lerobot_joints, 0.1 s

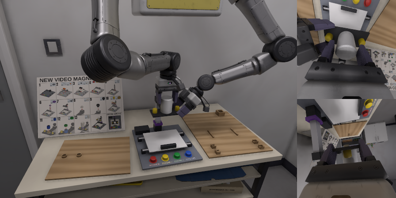R joints -29 38 -63 113 12 -27 -33, -22 -39 195, 2 70 -71, -100 2 0, 63. L joints -48 10 -53 123 -32 -85 47, -22 20 255, 1 0 -100, 3 100 0, 62. Torso joints 650. Base. Camera -713 288 584, 88 -24 -41, -25 -97 1
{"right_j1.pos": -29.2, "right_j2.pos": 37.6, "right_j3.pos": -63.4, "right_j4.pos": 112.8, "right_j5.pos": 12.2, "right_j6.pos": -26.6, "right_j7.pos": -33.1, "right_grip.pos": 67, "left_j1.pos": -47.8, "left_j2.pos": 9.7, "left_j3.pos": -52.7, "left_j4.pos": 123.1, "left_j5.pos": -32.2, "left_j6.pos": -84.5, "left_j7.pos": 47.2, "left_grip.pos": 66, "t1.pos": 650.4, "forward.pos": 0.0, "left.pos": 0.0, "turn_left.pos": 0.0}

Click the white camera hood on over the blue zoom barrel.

{"right_j1.pos": -29.2, "right_j2.pos": 37.6, "right_j3.pos": -63.2, "right_j4.pos": 112.8, "right_j5.pos": 12.1, "right_j6.pos": -26.5, "right_j7.pos": -33.0, "right_grip.pos": 56, "left_j1.pos": -48.8, "left_j2.pos": 9.5, "left_j3.pos": -53.5, "left_j4.pos": 125.8, "left_j5.pos": -33.4, "left_j6.pos": -86.5, "left_j7.pos": 46.2, "left_grip.pos": 66, "t1.pos": 650.3, "forward.pos": 0.0, "left.pos": 0.0, "turn_left.pos": 0.0}
